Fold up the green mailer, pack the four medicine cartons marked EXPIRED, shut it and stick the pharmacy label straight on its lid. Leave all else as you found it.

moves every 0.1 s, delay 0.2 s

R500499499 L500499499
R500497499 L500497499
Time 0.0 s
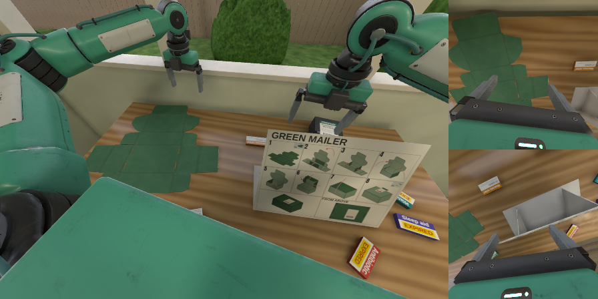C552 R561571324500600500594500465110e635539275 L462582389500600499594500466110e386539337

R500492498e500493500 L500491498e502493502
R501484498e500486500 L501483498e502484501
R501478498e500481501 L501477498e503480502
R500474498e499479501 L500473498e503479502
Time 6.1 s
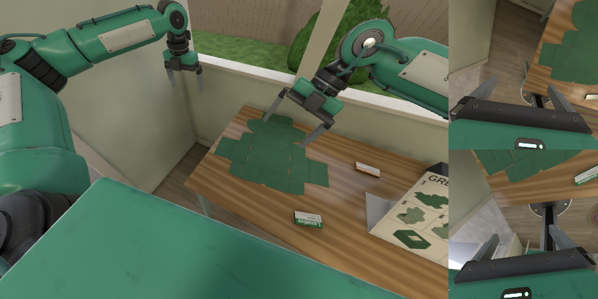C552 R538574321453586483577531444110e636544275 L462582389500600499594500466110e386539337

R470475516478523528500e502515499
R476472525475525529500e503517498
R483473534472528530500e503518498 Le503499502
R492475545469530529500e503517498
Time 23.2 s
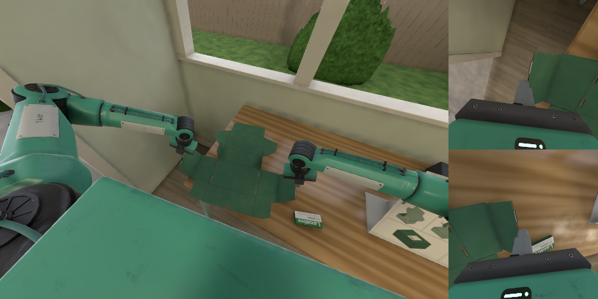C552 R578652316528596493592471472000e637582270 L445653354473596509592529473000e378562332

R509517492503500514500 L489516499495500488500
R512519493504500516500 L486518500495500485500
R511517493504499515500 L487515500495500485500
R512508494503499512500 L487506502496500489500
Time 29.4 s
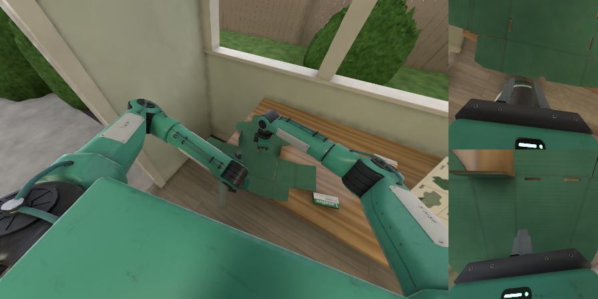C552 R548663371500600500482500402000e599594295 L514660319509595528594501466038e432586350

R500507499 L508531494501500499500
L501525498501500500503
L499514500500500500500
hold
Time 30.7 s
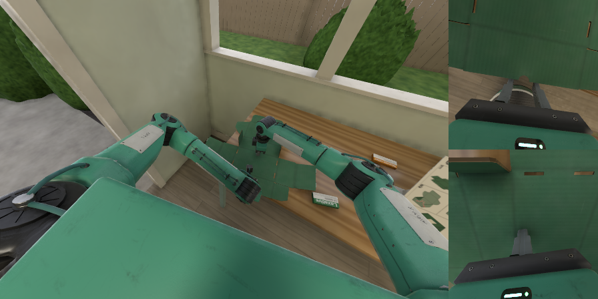C552 R547670373500600501481501402000e596597296 L525674318511594532594501465041e444596347

L504478510e499485506
L505475512e498485506
L506473516e498482507
L508475521e497481507
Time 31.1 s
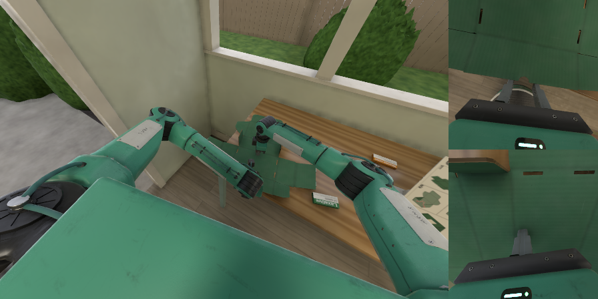C552 R548670373500600502481502402000e596597296 L526667320511594531594501465041e444592349

L509478523e497482506
L510481526502500499500e498484505
L510485528e498486504
L511491530503501499500e499489503
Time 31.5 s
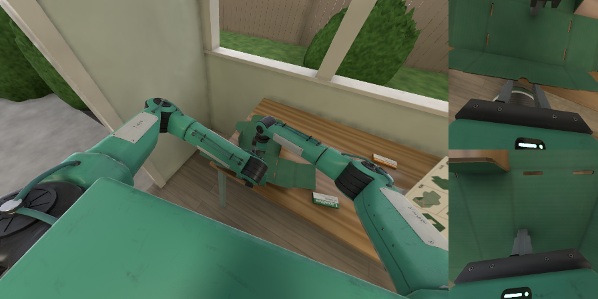C552 R548670373500600502481502402000e596597296 L529656328511594532594501465041e443584352

L512496531505500498500
L512502530505500498500
L511507528505500498500
L510512526504500498500
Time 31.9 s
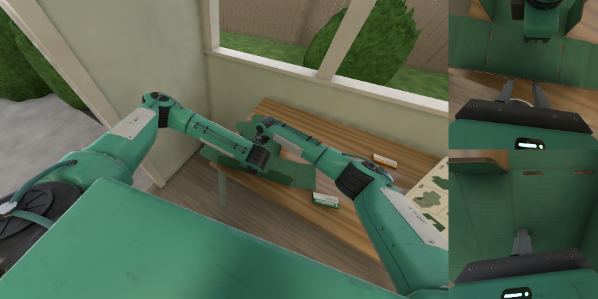C552 R547670373500600502481502402000e596597295 L534654342513592537594501465041e443580353

L508515524503500499500e505504499
L507516521
L506515518
L504511513
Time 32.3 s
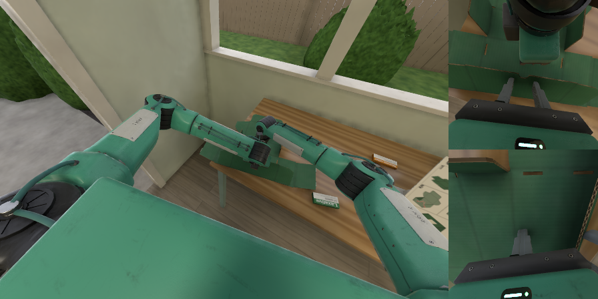C552 R547670373500600502481502402000e597597295 L538659351514590540594501465041e444581352

hold
hold
hold
L501505505
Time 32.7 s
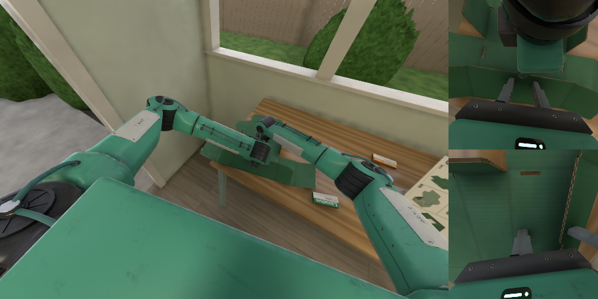C552 R548670373500600502481502402000e597597296 L539662355515590541594501465040e446583353

hold
hold
hold
hold
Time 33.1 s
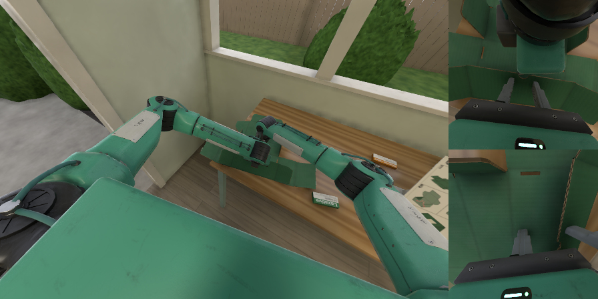C552 R548670373500600502481502402000e597597296 L539662355515590540594501465040e446583353

L501504504
L501504504
L501504504
L501505505
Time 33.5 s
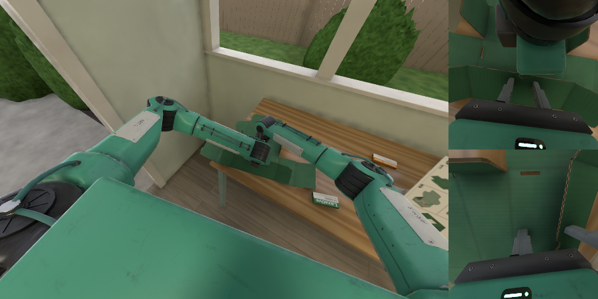C552 R548670373500600502481502402000e597597296 L539662355515590540594501465040e446583352

hold
L501504504
L501504504
L501504504
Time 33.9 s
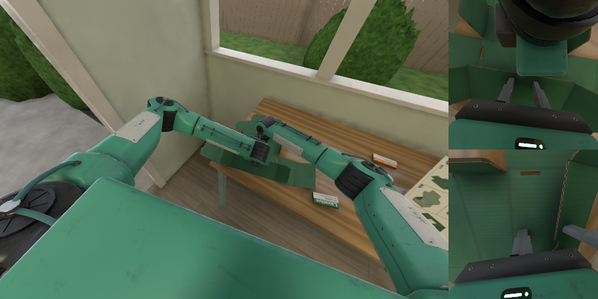C552 R548670373500600502481502402000e597597296 L539663355515590540594501465040e446583352

L501505504
hold
L501504504
L501505504
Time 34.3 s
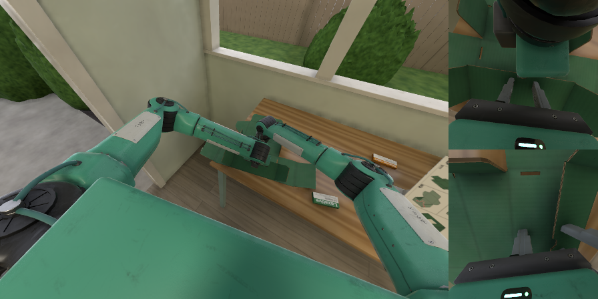C552 R548670373500600502481502402000e597597296 L539664355514590540594501465040e446584352

hold
L501504504
L501504504
L501504504
